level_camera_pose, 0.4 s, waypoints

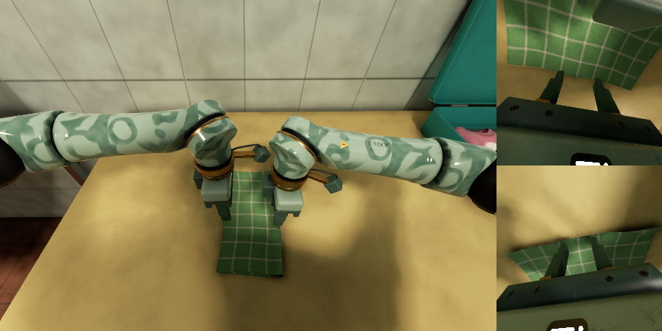R 67 448 261, -6 100 0, 2 0 -100, 40. L -48 422 265, 7 100 0, 0 0 -100, 52. Base. Head 0 48. Camera 1255, 0 74 67, 100 0 0
R517612315494600500502500400040 L488606316507600500500500400052 B500500500 E500500

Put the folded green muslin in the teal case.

R516615315495600500502500400040 L489609316506600501500501400055
